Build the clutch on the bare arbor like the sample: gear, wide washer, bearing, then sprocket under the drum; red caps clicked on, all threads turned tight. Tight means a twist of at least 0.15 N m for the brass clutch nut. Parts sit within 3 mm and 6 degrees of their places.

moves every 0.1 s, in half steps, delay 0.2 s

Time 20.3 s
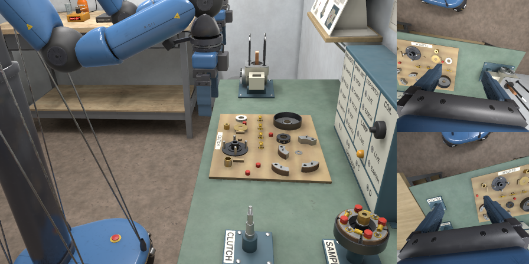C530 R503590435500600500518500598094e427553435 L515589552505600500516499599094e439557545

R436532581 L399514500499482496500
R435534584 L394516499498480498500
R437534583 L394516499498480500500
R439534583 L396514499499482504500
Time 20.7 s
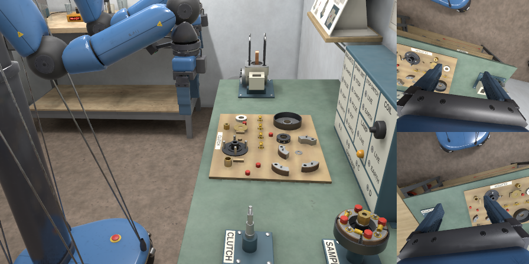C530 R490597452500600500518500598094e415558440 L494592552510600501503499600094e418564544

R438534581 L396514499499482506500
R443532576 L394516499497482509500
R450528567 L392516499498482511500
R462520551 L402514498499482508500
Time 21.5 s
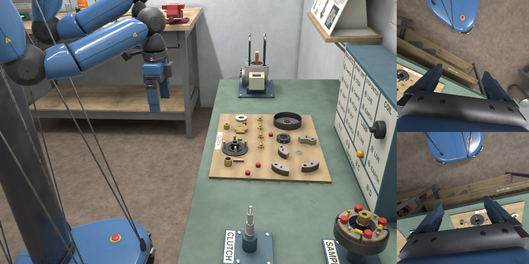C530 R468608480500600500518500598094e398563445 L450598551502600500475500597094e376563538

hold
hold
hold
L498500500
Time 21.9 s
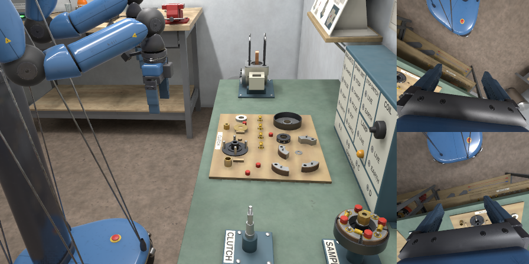C530 R468609481500600500518500598094e398563445 L447599551500600500473500596094e370561537

B502502500
B506506501
B512512501
B518518502
B523523502
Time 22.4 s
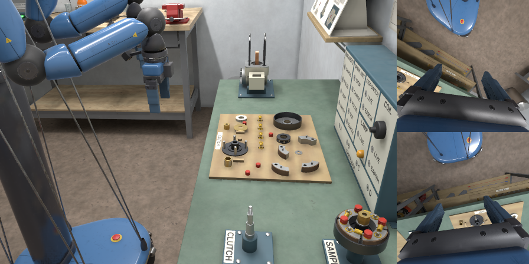C530 R469608481500600500518500598094e399563446 L447599551501600500473500596094e372561538

B528528503
B532532503
B535535503
B536536503
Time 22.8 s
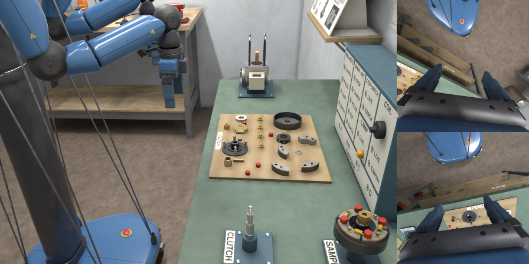C530 R481609490500600500517500598094e411564454 L458599560500600500472500596094e383561545

B538538504
B539539504
B538539504
B536537504
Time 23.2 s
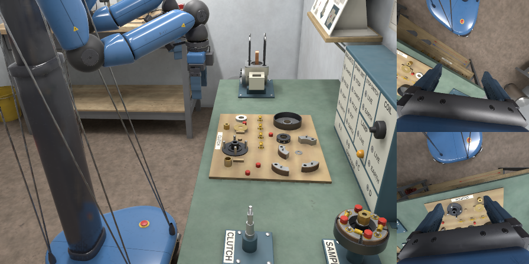C530 R500609504500600500516500599094e430563467 L477599574500600500471500596094e401561559

B535535504
B532531503
B528527502
B523523502
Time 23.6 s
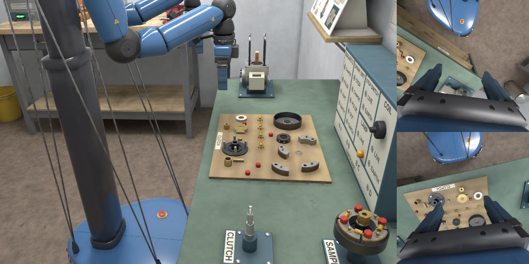C530 R519609520500600500515500599094e450563482 L496599589500600500470500595094e419561572

B518518502
B513513502
B507507501
hold
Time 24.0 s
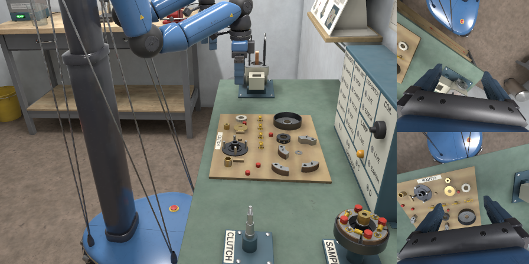C530 R532609529500600500515500599094e462563491 L508599598500600500469500595094e431561581

hold
hold
hold
hold
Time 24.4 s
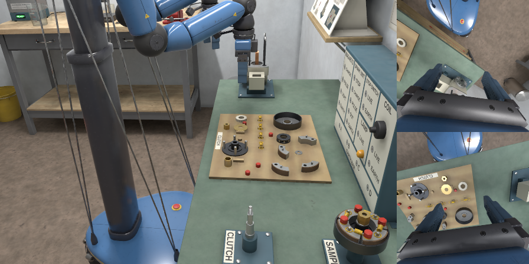C530 R533609531500600500514500599094e464563492 L509599600500600500469500595094e433561583

hold
hold
hold
hold
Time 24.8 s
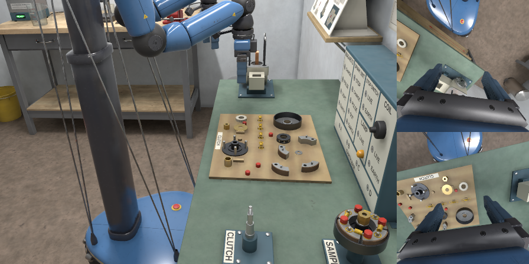C530 R533609530500600500514500599094e464563492 L509599600500600500469500595094e433561583

hold
R500502500 L500502500
R500516500e500516500 L500516500e500516500
R500532500e500534500 L500532500e500534500
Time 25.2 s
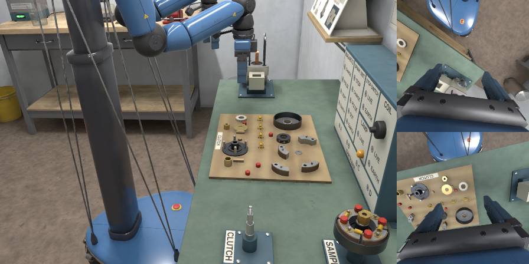C530 R533609530500600500514500599094e464563492 L509599600500600500469500595094e433561583

R500544500e500542500 L500544500e500542500
R500550500e500540500 L500550500e498540500
R500546500e500540500 L500546500e498540500
R500540500e500540500 L500540500e500540500
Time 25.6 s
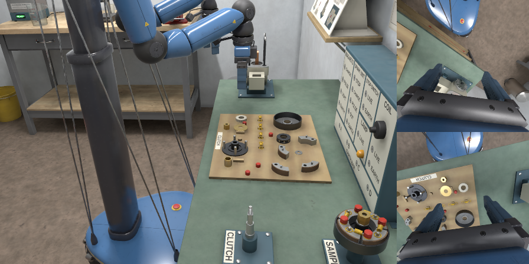C530 R533615530500600500514500599094e464569492 L509606600500600500469500595094e433567583

R500534500e500540500 L500534500e500540500
R500524500e502538500 L500524500e502538502
L500508500
hold
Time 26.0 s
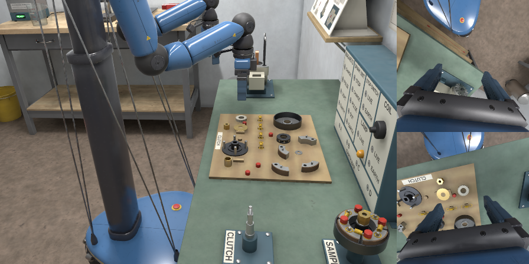C530 R533625530500600500514500599094e464578492 L509615600500600500469500595094e433576583

hold
hold
hold
R498508500500508500460
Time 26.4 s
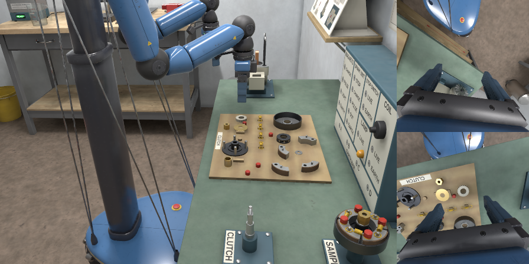C530 R534626530500600500514500599094e465581492 L509616600500600500469500595094e433578583

R498518500500518500460
R498524502500524500460
R498528502500530500500
R498532502500532500500
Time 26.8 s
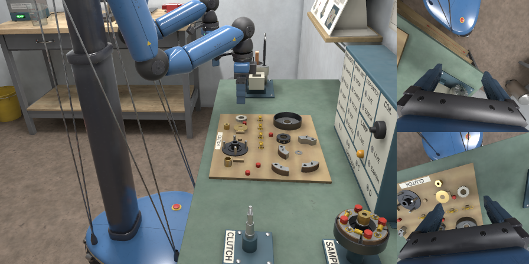C530 R533628530500600500521500598094e464581492 L509616600500600500469500595094e433578583

R498532502500532500467
R498530502500534500500
R498530500500532500500
R498524500500524500500
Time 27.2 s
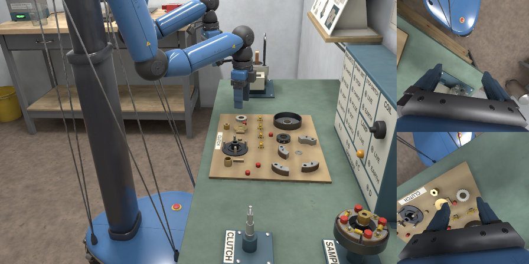C530 R533635531500600500544500590056e464581492 L509616600500600500469500595094e433578583

R500516502500516500500
R500508502502508500500
hold
hold
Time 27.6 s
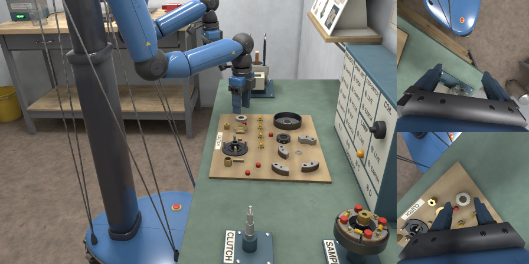C530 R533640531499600500560501580051e463581492 L509616600500600500469500595094e433578583

hold
hold
R500510498
R500524498
R500534498
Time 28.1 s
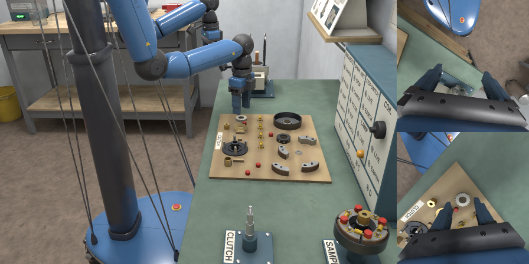C530 R533640531500600500561500579051e463581492 L509616600500600500469500595094e433578583

R500534500
R500526500
R500516500
R498508500
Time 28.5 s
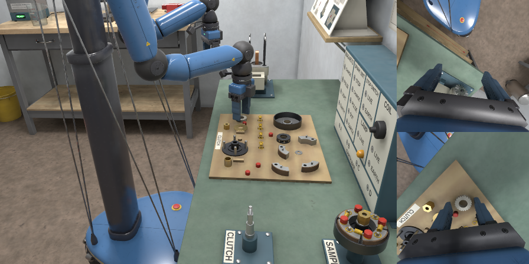C530 R533647531499600500561500579051e464581492 L509616600500600500469500595094e433578583

hold
hold
R500498500500500498479
hold
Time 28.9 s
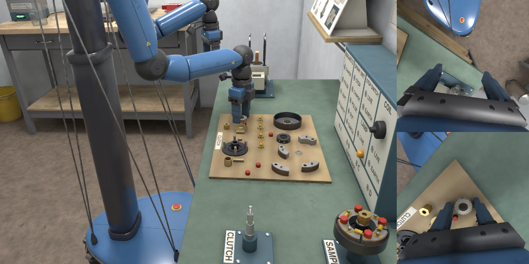C530 R532649531500600500561500579051e464581492 L509616600500600500469500595094e433578583

hold
hold
R500500500
hold
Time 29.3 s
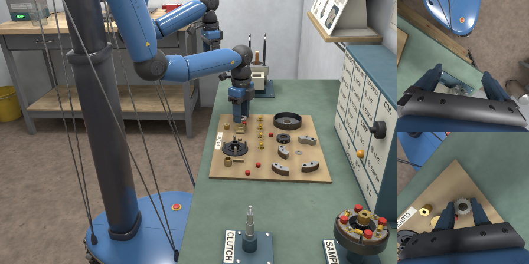C530 R532649531500600500561499579039e463581492 L509616600500600500469500595094e433578583

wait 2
R500486500
R500468500
R499446492
R498434478
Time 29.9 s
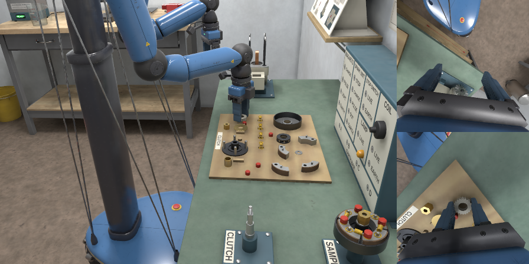C530 R532647531501600500561499579039e463581492 L509616600500600500469500595094e433578583

R495452446
R494480412
R493494394
R491498392
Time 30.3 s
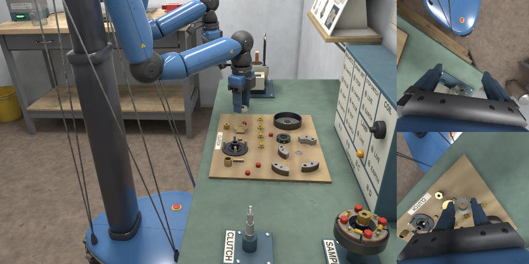C530 R532636523501600501561499579039e460582489 L509616600500600500469500595094e433578583

R491500392
R493500394
R493500394
R493500392
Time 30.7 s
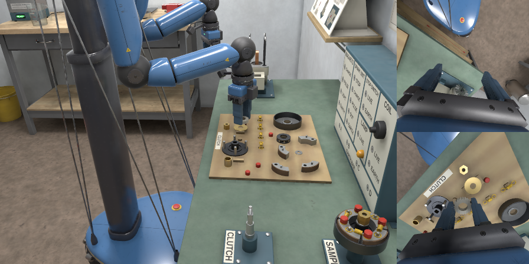C530 R530635499500600501561499579039e452583484 L509616599500600500469500595094e433578583

R493500392
R491500392
R491500392
R493498392
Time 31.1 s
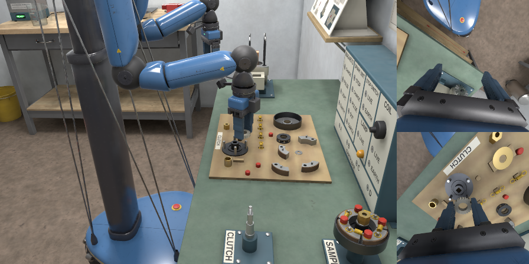C530 R529635475500600501561499579039e449583482 L509616600500600500469500595094e433578583

R493498392
R493498392
R494490391
R493482392
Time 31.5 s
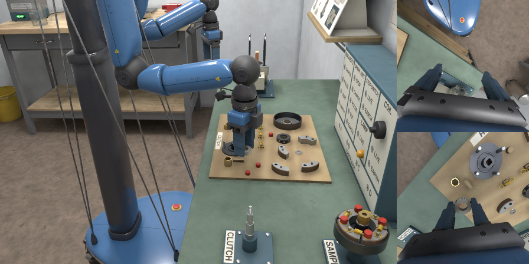C530 R527635452501600501561499579039e451583481 L509616600500600500469500595094e433578583

R491472396
R493462398
R494454402
R492450404
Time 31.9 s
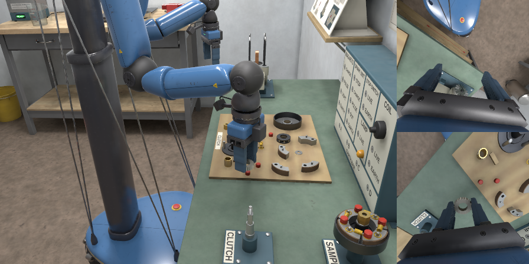C530 R525630429501600501561499579039e459582475 L509616600500600500469500595094e433578583

R492452404
R492460404
R494474402
R492488404
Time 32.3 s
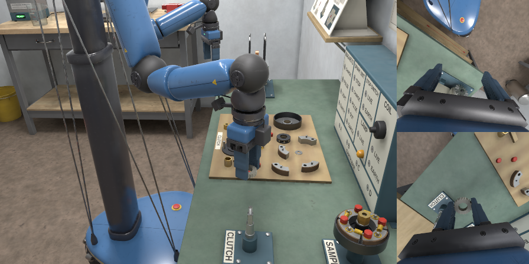C530 R524620407501600501561499579039e467579463 L509616600500600500469500595094e433578583

R492500416
R495504432
R496504452
R499502470498500500500
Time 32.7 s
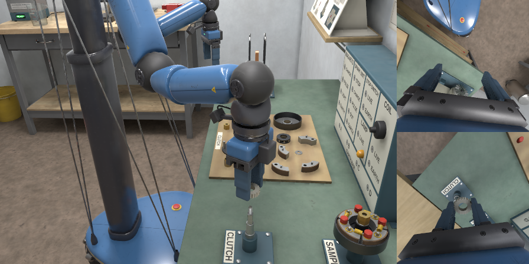C530 R522618387500600501561499579039e473573450 L509616599500600500469500595094e433578583

R498502488
R500500498
hold
hold
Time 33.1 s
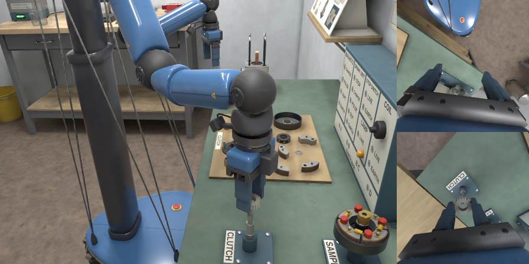C530 R522619382500600500561500579039e474570445 L509616600500600500469500595094e433578583

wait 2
R500510500
R502524500
R500542502
R500554502
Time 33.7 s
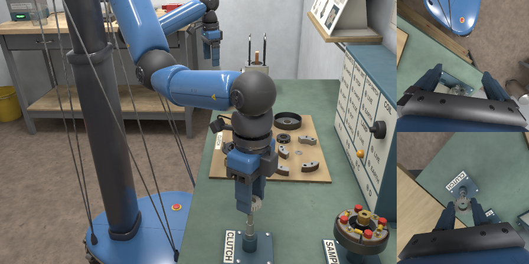C530 R522620382500600500561500579039e474570445 L509616600500600500469500595094e433578583

R500558500
R500554498
R500542500
R500528500
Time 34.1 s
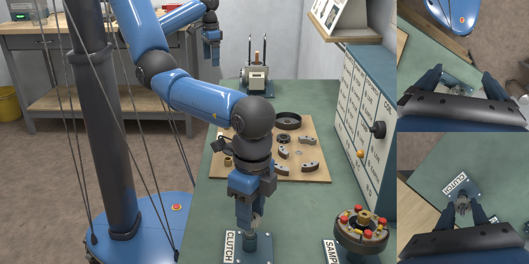C530 R522632382500600500561500579039e474571446 L509616600500600500469500595094e433578583

R500518500
R500514500
R500514500
R500516500
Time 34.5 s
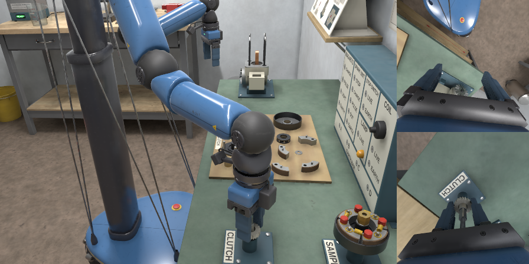C530 R522638382500600500561500579039e474570445 L509616600500600500469500595094e433578583

R500512500
hold
hold
R500500500
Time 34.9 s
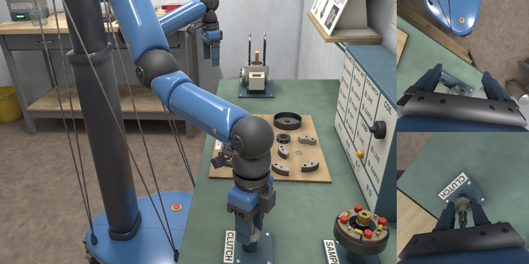C530 R522640382500600500561500579039e474570445 L509616600500600500469500595094e433578583

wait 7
R500500500500500500511
hold
hold
hold
hold
hold
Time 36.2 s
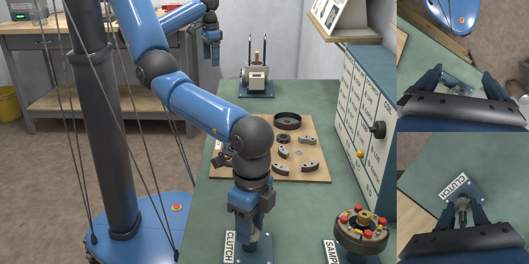C530 R522640382500600500561500579040e474570445 L509616600500600500469500595094e433578583

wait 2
R500484500
R500466500
R500440500
R501418504
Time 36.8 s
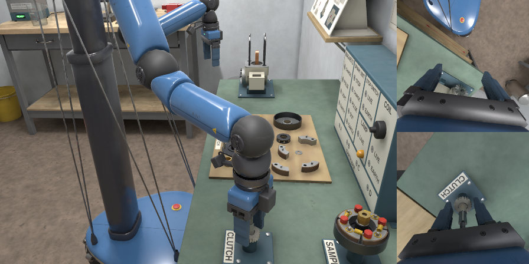C530 R522639382500600500561500579050e474570445 L509616600500600500469500595094e433578583

R502412514500504500500
R503422532500508500500
R504458564500516502500
R505498594502526502503
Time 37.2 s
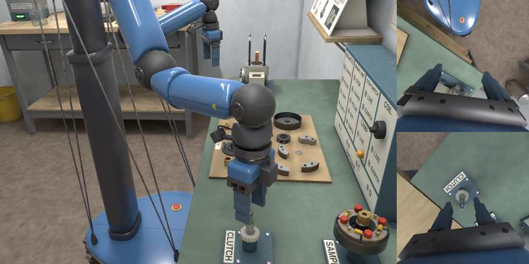C530 R522623383500600500562500579050e474571447 L509616600500600500469500595094e433578583

R507520606502528500500
R507530606500526500500
R507538604500526500500
R507542602502526500500
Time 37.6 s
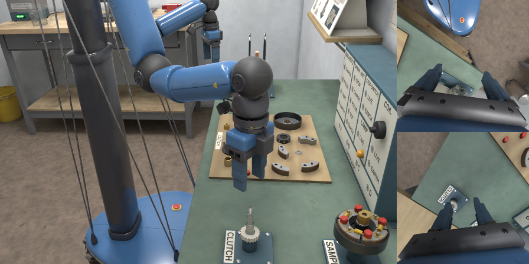C530 R523619401500600500574500568053e470577458 L509616600500600500469500595094e433578583

R506542600502526500500
R507538602500528500500
R507530604500528500500
R507520606502528500500
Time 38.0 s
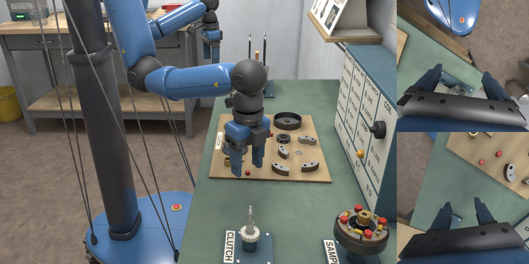C530 R525628424500600500586500551053e462581471 L509616600500600500469500595094e433578583

R507512608502528500500
R507508608502528500500
R507506608502528500500
R507504608500528500500
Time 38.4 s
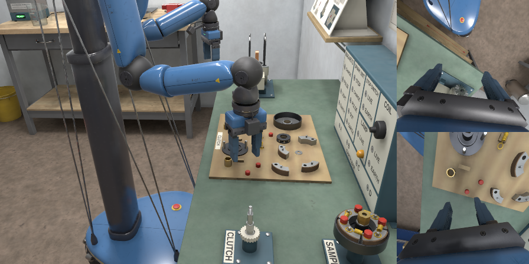C530 R526633448499600500595501532053e454583479 L509616600500600500469500595094e433578583

R509504608500528498500
R507504608502528498500
R508502610502528500500
R510502610502528500500
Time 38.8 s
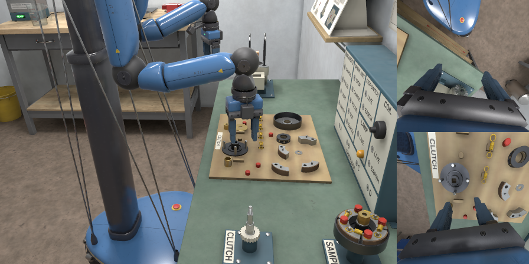C530 R528634472500600499599500510053e449583482 L509616600500600500469500595094e433578583

R509504608502528500500
R509506606502528500500
R509508592502524500500
R508512574502518500500
